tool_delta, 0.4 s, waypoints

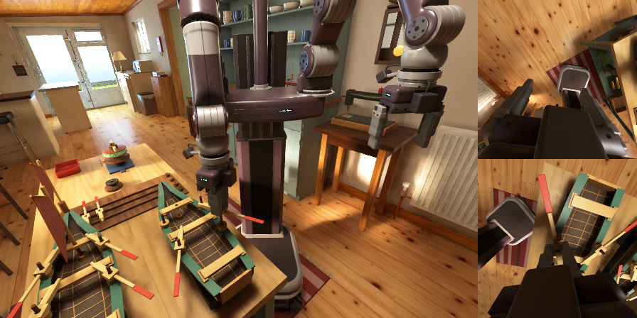R -70 355 429, -2 100 -3, -43 -3 -90, 21. L 350 210 453, 0 100 0, -100 0 4, 94. Base. Camera 519, -3 46 89, 100 6 0

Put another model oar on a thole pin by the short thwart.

R498501508500500500492 L500500500500500500500 B500500500
